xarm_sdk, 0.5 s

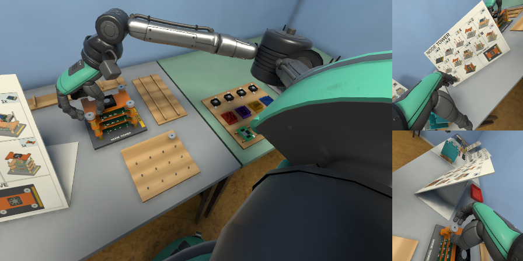R 507 -127 125, 1 0 -100, 46 89 1, 26, tips 15 26 124, 24 67 125, 6 68 125, -10 41 61, -22 40 55. L 383 371 213, 0 0 -100, -88 48 0, 96, tips 15 12 123, 21 -106 124, 4 -106 125, -13 -107 122, -28 -104 102. Base. Head -46 46. Camera 111 -58 484, 39 -50 -78, -71 -70 9
right.set_servo_cartesian([506.8, -126.7, 125.3, 179.6, 0.5, 152.8])
right.set_gripper_position(233)
right.move_thumb(14.6, 26.2, 124.4)
right.move_index(23.5, 67.4, 125.0)
right.move_middle(6.1, 67.7, 125.2)
right.move_ring(-9.9, 40.7, 61.0)
right.move_little(-22.2, 39.8, 55.0)
left.set_servo_cartesian([382.8, 371.5, 213.3, 179.8, 0.0, -118.4])
left.set_gripper_position(850)
left.move_thumb(15.1, 12.0, 123.1)
left.move_index(21.1, -105.7, 124.2)
left.move_middle(4.0, -106.2, 125.3)
left.move_ring(-12.5, -106.9, 121.5)
left.move_little(-28.1, -104.4, 102.2)
base.move(0.0, 0.0, 0.0)
head.move(-45.8, 46.1)

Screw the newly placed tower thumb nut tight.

right.set_servo_cartesian([507.7, -126.2, 120.0, 179.0, 0.1, 193.1])
right.set_gripper_position(239)
right.move_thumb(14.5, 26.1, 124.5)
right.move_index(23.5, 67.8, 125.0)
right.move_ring(-9.9, 40.3, 66.4)
right.move_little(-20.9, 38.3, 58.7)
left.set_servo_cartesian([383.2, 371.5, 213.2, 179.8, 0.0, -118.4])
